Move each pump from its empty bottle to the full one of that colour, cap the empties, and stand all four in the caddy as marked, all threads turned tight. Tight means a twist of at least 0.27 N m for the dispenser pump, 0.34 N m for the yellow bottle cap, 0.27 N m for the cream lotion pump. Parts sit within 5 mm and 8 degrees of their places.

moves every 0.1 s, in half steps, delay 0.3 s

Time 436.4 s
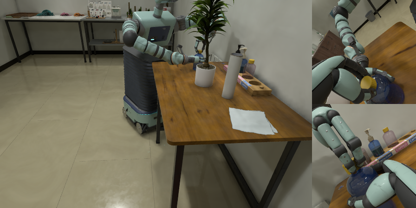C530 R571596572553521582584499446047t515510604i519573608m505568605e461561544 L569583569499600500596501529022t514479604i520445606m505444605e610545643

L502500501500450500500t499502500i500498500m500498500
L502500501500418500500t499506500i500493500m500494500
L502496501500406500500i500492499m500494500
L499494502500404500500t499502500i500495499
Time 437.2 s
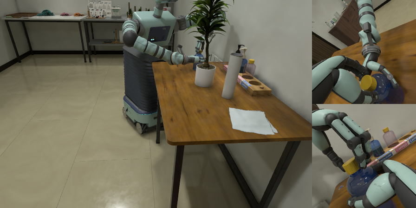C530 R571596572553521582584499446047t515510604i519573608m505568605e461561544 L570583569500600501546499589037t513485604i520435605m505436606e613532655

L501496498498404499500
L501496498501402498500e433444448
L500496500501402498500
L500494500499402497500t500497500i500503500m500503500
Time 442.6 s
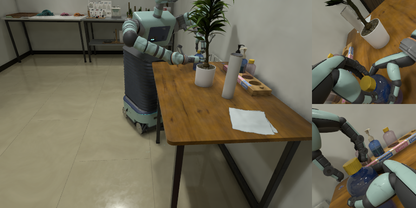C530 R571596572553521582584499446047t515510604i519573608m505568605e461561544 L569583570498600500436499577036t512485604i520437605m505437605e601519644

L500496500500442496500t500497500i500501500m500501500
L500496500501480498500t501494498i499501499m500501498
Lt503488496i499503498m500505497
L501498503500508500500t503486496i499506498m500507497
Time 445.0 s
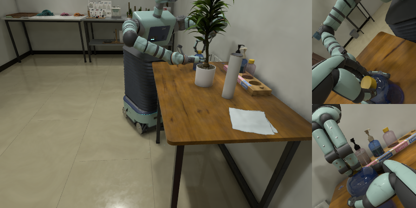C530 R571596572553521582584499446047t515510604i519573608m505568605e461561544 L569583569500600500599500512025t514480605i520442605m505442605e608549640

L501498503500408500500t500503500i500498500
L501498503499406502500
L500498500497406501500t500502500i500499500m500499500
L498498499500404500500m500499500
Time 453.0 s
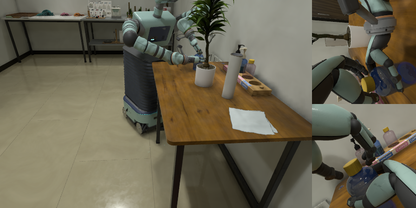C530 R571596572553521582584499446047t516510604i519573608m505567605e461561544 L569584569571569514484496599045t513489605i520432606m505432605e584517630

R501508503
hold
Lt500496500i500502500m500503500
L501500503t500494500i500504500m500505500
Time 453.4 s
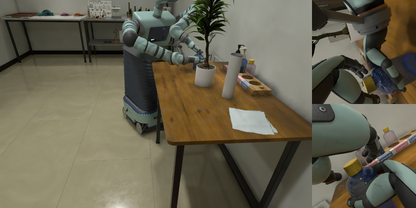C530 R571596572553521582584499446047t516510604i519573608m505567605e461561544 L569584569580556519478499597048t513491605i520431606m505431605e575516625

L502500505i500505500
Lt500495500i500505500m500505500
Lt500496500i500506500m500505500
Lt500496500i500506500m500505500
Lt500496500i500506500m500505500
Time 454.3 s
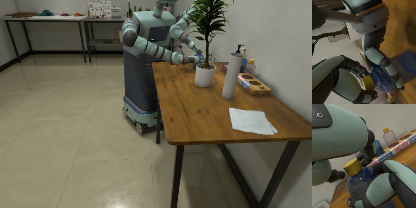C530 R571596572553521582584499446047t516510604i519573608m505567605e461561544 L569584570580556519478499597028t513481605i520441606m505441605e575516625

Lt502472489i498519494m500514494
Lt506457475i497528488m499523488
Lt507454469i496530486m499525486
L499498502498504499500i497531486m498525486
L498498504498526499500t507455470
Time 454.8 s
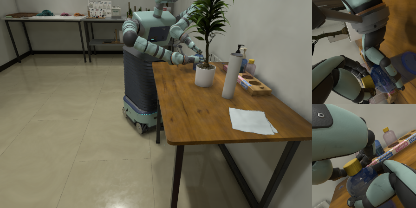C530 R571596572553521582584499446047t516510604i519573608m505567605e461561544 L569584570580556519478499597021t513477604i519442606m506443605e575516625

L499498506500552500500
L500498509500562500500e583518544
L502500510500564500500e586520553
L500500509500566500500
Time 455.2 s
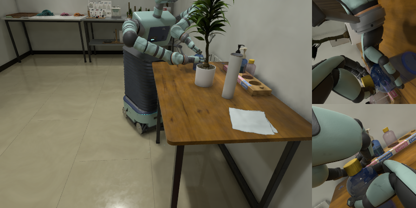C530 R571596572553521582584499446047t516510604i519573608m505568605e461561544 L569584570583556503497499600021t515476604i520442606m505443605e582517629

L499500508500562500500t503457471i496533484m499526485
L495500506500540500500t501459472
L494500504500518500500
Lt499461474i496536483m500526483
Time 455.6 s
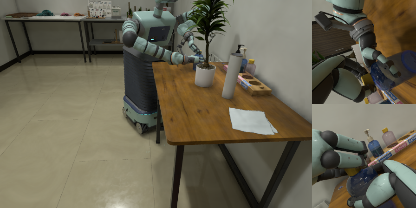C530 R571596572554521581583498445047t516510604i519573608m505567605e460562544 L570584570576556466542499591019t518473603i519440607m504443606e600521642

hold
L493500501499498502500
L491502496499466502500t498461475e458494453
L489500495500438500500t500468483i497527489m499519489e416482423
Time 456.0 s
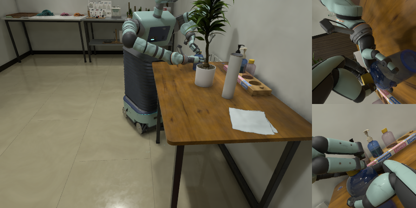C530 R571596572555521581583498444047t516510604i519573608m505567605e460563544 L570584570574556462546498589019t519473602i519440607m505443606e602522644

L486498496500454500500t501487496i499508498m499506498
L488498501500480500500t503498499i499497501m499498501
L496500505500488500500t503498499i499496501
L497498503502488505500t503498498i499496500m499498500
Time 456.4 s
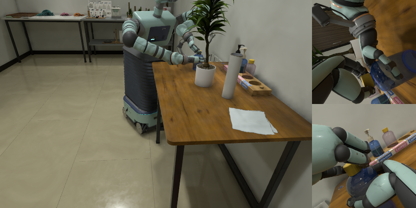C530 R571596572554521582584498446047t516510604i519572608m505567605e461561544 L569584569582556487516500599020t514477604i521443606m508446605e591519633

L500496500506492536500t502499499i499497500m499498500
L507492499507498569500t501503499i499495499m500496499
L513490501505500581500t499507501i500496499m500493499
L513490501506500584500t498508501i501499499m500495499
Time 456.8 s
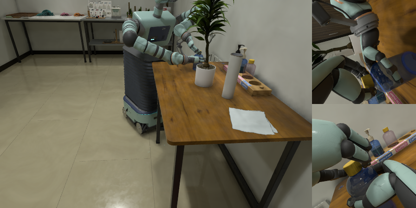C530 R571596572553521582584499446047t516510604i519572608m505567605e461561544 L568584570575566494509499600026t516478603i519438607m505441606e591519634

L513492499506500586500t497505501m500498500
L513492499504496580500
L510494498500480550500t499500501i500501500
L504498500498464519500
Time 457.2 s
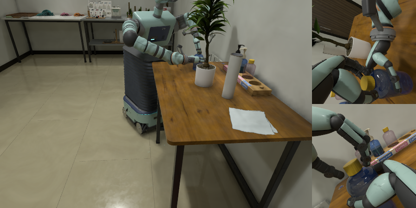C530 R571596572553521582584499446047t516510604i519572608m505567605e461561544 L569584570522598499509499600037t514485604i520435606m505435605e609527650

L500498500500472504500
L498498499500490500500
hold
hold
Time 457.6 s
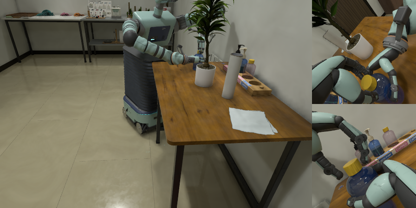C530 R571596572553521582584499446047t516510604i519572608m505567605e461561544 L569583570499600499490501600037t513485605i520436605m505436605e611529653

R499504502t501537490i498480499m499487496 Lt500497500i500503500m500503500
R499500502t500513499i499493500m500495499 Lt500491500i500509500m500508500
R501498503t500499500i500501500m500501500 Lt500487500i500513500m500512500
R498496504t500499500m500501500 Lt500497499i500502499m500501499
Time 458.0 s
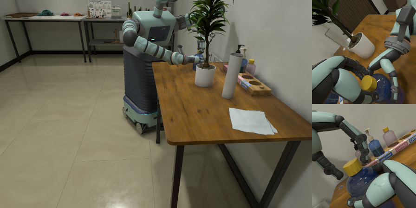C530 R571596572553521582584499446047t516510604i518572608m505567605e461560544 L570583570500600499490501599036t513485605i520437606m505436605e611529653

R498494504t500499500i500501500m500502500 Lt500492497i499503498m500502498
Rt500499500i500501500m500502500 Lt501482494i498507497m500505497
Rt500495500i500504500m500507500 Lt502477492i499511497m500509497
Rt498486499i500509498m500514500 L497496501t502479493i499511497
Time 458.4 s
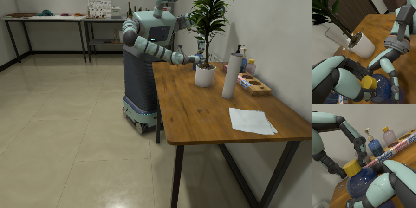C530 R571596572553521582584500446053t516506604i519575608m505569605e461560544 L570584570500600500490500599024t513479605i520442605m505442605e611528653

Rt497485499i499512497m499514500 L497492501t502479493i499513497m500510497
R496500498t498491500i499510497 L499486502
R486498483t499498500i499505498 L499472502
R475498467t500502501 L499460502m499510496
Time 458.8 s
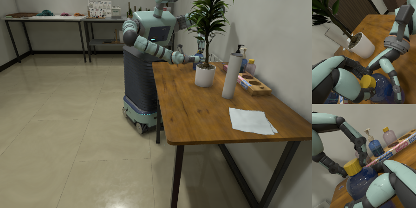C530 R571596572553521582584500446076t514494604i518584606m505582606e461560544 L569583570500600500490500599021t513477604i521443605m505443604e611528653

R467498452 L497462501
R462498444 L497472501
R462498444 L499484502
R466498450t499500500
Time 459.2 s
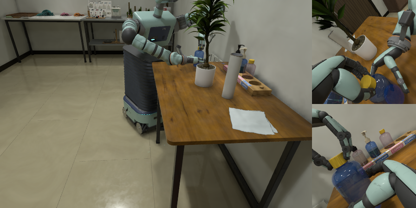C530 R567596565553521582584500446080t513492604i517586605m504585605e458556543 L569576570500600499490501599021t513477604i521444605m505444604e610525654

R480498471
Ri501502499
Ri500501500 Lt504478492i497512496
Ri501500500
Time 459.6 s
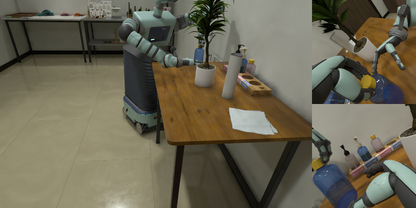C530 R560596554553521582584500446080t513493604i517586605m504585605e455552543 L569574569500600500490500599021t513477604i521444605m505444604e610524655

Ri500501500
hold
hold
hold
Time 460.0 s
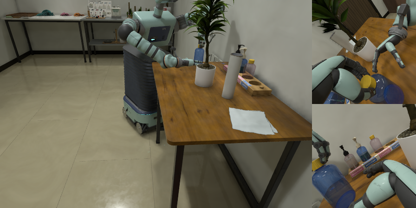C530 R560596554553521582584500446080t512493604i518585605m504585605e455552543 L569574570500600500490500599021t514477604i520443605m505444604e610524655

hold
L516494489
L537492475
L552490466t501479492
L560488459500502500500e498514486
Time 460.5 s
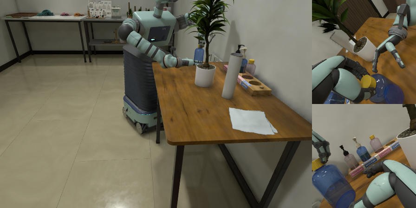C530 R560596554553521582584500446080t512493604i518585606m504585605e455552543 L570574569500600500490500599021t514477604i520443605m505444604e610525654

L567486453
L570486450
L569486452
L565488457498502499500
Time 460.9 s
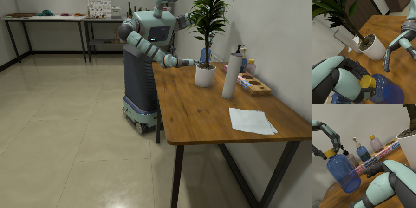C530 R560596554553521582584500446080t512493604i518585606m504585605e455552543 L582573560499600500491500600021t513477604i520443605m505444604e610527652

L557488460
L553490465
L544490469
L537492475
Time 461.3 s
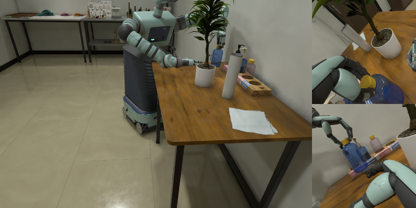C530 R560596554553521582584500446080t512493604i518585606m504585605e455552543 L599570548499600501492499600021t513477604i520443605m505444604e608532645

L530492481499500497500
L524492485
L512494492
hold
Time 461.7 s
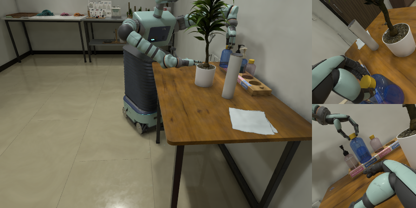C530 R560596554553521582584500446080t512493604i518585606m504585605e455552543 L607569543499600501492499600021t513477604i520443605m505444604e604535638

L498496504498500499500
hold
hold
hold
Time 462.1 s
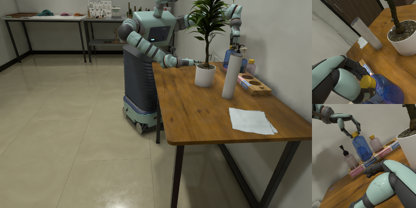C530 R560596554553521582584500446080t512493604i518585606m504585605e455552543 L610568541500600500492500600021t513477604i520443605m505444604e603536637

L500498504
L501496507 B500500498
L503496508500498500500 B500501497
L505496509 B500501496
L508498512500498500500 B500501495
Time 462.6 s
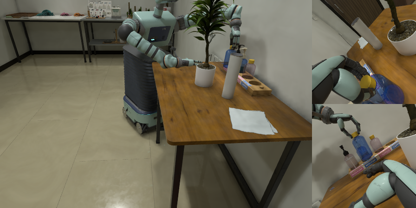C530 R559596554553521582584500446080t512493604i518585606m504585605e454552543 L610568541500600500492500600021t513477604i520443605m505444604e603536637

L509498515500498500500 B500501494
L510496517500496500500 B501501493
L512496518 B501502492
L514498517500496500500 B500502490
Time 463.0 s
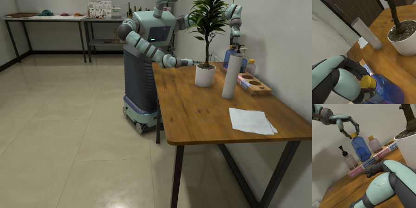C530 R558596553554521581583500445080t512493604i518585606m504585605e453552544 L610569541500600500492500600021t513477604i520443605m505444604e604535637

L517498521500496500500 B500502489
L515494524500496500500e508494512 B500502489
L517496525500494500500 B500502488
L521496527500494500500 B501503486
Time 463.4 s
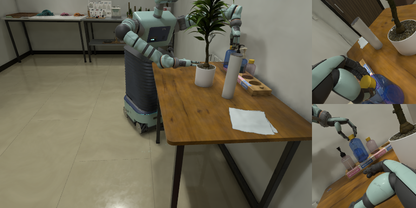C530 R555596551557521580582500442080t512493604i518585606m504585605e449552545 L610569541500600500492500600021t513477604i520443605m505444604e607535637

L523496528500494500500 B501503485
L525498528500494500500 B501503485
L524496530500494500500 B500503484
L525496533502494501500 B500503483
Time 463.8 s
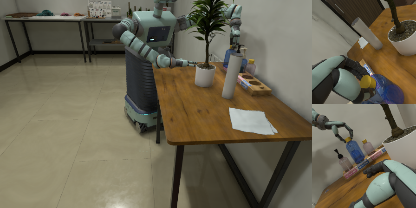C530 R551596549560521577579500439080t512493604i518585606m504585605e445552547 L610568541500600500492500600021t513477604i520443605m505444604e609534638

L526496536502494501500 B501503482
L528496535500492500500 B501503481
L531498534500492500500 B501504481
L532496536500492500500 B501504480
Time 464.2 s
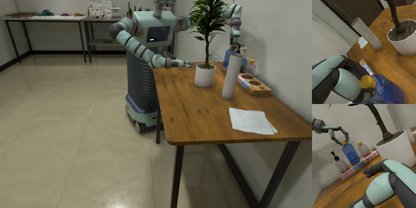C530 R545596546564521574576500435080t512493604i518585606m504585605e439552549 L610568541500600500492500600021t513477604i520443605m505444604e612533638

L533496539500492500500 B500504479
L530496540500492500500 B500504479
L532496541500490500500 B501504478
L535496540502490501500 B501504478
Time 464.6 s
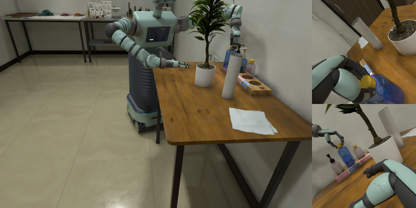C530 R538596542568521570571500430080t512493604i518585606m504585605e432552553 L611569541500600500492500600021t513477604i520443605m505444604e615533638

L535498540502492501500 B501504478
L534496541500492500500 B501505477
L536496542501490498500 B501505476
L538496543500490500500e511492535 B501504476
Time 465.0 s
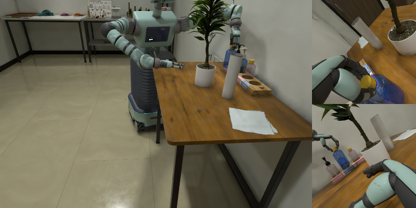C530 R529596539573521565567500425080t512493604i518585606m504585605e425552557 L610569541499600500492500600021t513477604i520443605m505444604e618533638

L536496542500490500500e511492535 B501504476
L533496543502490501500e512502532 B501505476
L537496545502490501500 B501505476
L540496544500490500500 B501504476
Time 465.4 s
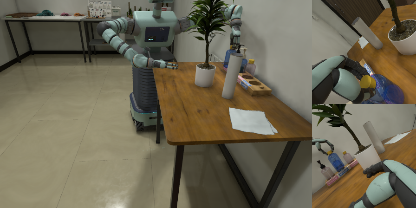C530 R521596537578521559561500421080t512493604i518585606m504585605e418552562 L611568541500600499492501600021t513477604i520443605m505444604e620532638

L536496542500492500500 B501504475
L533496543501492498500 B501505475
L537496545501490498500 B501505476
L540496544502490501500 B501505476
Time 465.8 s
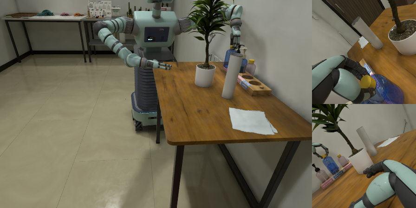C530 R511596535582521553554500416080t512493604i518585606m504585605e411552568 L610568541499600499492501600021t513477604i520443605m505444604e622532637

L536496542502490501500 B500504476
L536496542500490500500 B500504477
L533494543500490500500 B501504477
L534496541500490500500 B501504477
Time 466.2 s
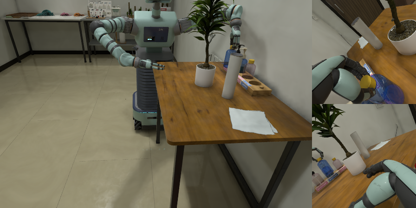C530 R502596533586521547548500412080t512493604i518585606m504585605e404552574 L611569541500600500492500600021t513477604i520443605m505444604e624533637

L534498537500492500500 B501505478
L533496539503492499500 B501505478
L533496539503492499500 B501504478
L531496538500492500500 B501504479
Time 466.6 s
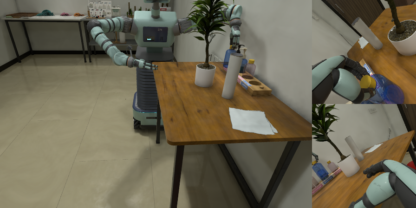C530 R493596533589521541542500409080t512493604i518585606m504585605e398552580 L610568541500600499492501600021t513477604i520443605m505444604e624533637

L529496537500492500500 B501504480
L530496535500492500500 B500503480
L528496535500492500500 B500503481
L527494534500492500500 B501504482
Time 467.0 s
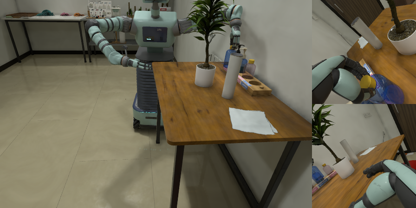C530 R485596533591521535536500407080t512493604i518585606m504585605e394552586 L611569541500600500492500600021t513477604i520443605m505444604e624534637

L527496532500492500500 B501504482
L526498529500494500500e504508521 B501503483
L522494529500494500500t503479493 B501503484
L520494529500494500500 B500503485
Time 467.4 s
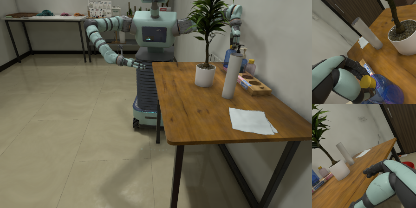C530 R478596533593521529530500405080t512493604i518585606m504585605e390552592 L611569541500600500492500600021t513477604i520443605m505444604e624534637

L521496527503494499500 B500502486
L520496524503496499500 B501502487
L517496521500496500500 B501503488
L516498518500496500500 B500502489
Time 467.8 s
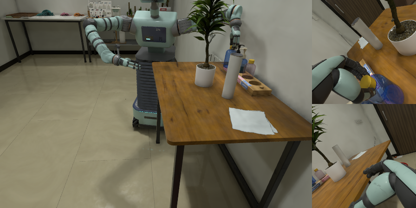C530 R472596534594521525525500403080t512493604i518585606m504585605e387552597 L610569541500600500492500600021t513477604i520443605m505444604e623535637

L515496520500496500500 B500502490
L512492518500496500500 B500502491
L511496516500496500500 B500501492
L510498513 B500501494
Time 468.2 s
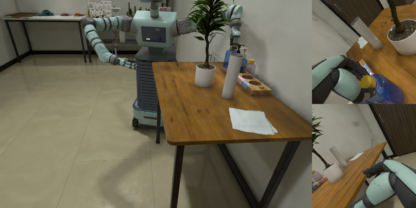C530 R467596535595521522522500402080t512493604i518585606m504585605e385552600 L610569541500600500492500600021t513477604i520443605m505444604e623536637

L508496512500498500500 B500501495
L507496510 B500501495
L503496508500498500500 B501501496
L502496505
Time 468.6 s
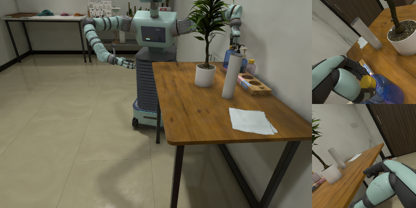C530 R465596535596521520520500402080t512493604i518585606m504585605e383552603 L610569541499600500492500600021t513477604i520443605m505444604e622536637

L501496503
hold
hold
hold
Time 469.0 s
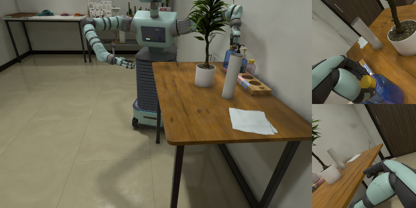C530 R464596535596521519519500402080t512493604i518585606m504585605e383552603 L610569541499600500492500600021t513477604i520443605m505444604e622536636

hold
L500496485500514500500
L503496469500528500500
L505496454498536499500
L505496445498540499500
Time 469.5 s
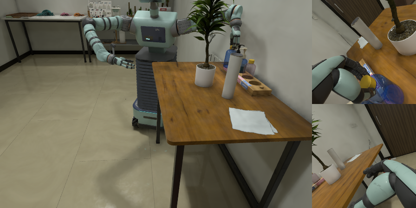C530 R464596535596521519519500402080t512493604i518585606m504585605e383552603 L611569539499600501496499600021t513477604i520443605m505444604e622536635

L505494434500540500500
L506494428498538499500
L506496428498526499500t502479493m500510495
L508496429498512499500
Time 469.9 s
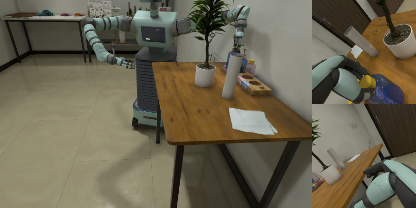C530 R464596535596521519519500402080t512493604i518585606m504585605e383552603 L612569529499600501522499598021t513477604i520443605m505444604e621535621

L510494428498494499500
L516494430499478497500
L532496442499464497500
L548496456498454499500
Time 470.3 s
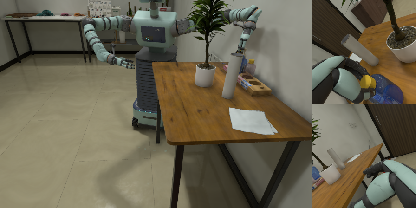C530 R464596535596521519519500402080t512493604i518585606m504585605e383552603 L614568512499600501538500593021t513477604i520444605m505444604e614534602

L553496473499448497500e475496467
L554496487499444497500
L550494496497446497500
L544494500499450497500
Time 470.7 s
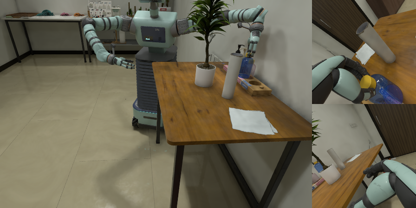C530 R464596535596521519519500402080t512493604i518585606m504585605e383552603 L624569499498600501505499600021t513477604i520444605m505444604e608533592

L538494504498456499500
L528496506498464499500
L515496505499480497500
hold
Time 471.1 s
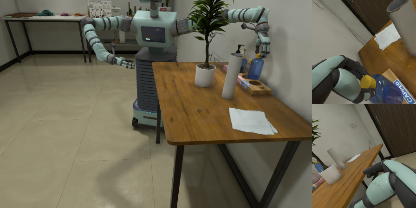C530 R464596535596521519519500402080t512493604i518585606m504585605e383552603 L633568498499600501472499596021t513477604i520444605m505444604e606533590

hold
L498496505
hold
hold
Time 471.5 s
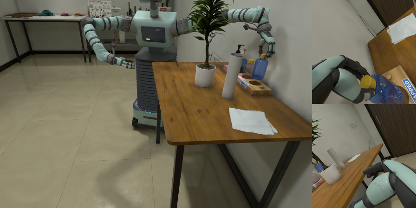C530 R464596535596521519519500402080t512493604i518585606m504585605e383552603 L636568498499600500460500592021t513477604i520444605m505444604e606533590

hold
hold
L496494505
L493494506
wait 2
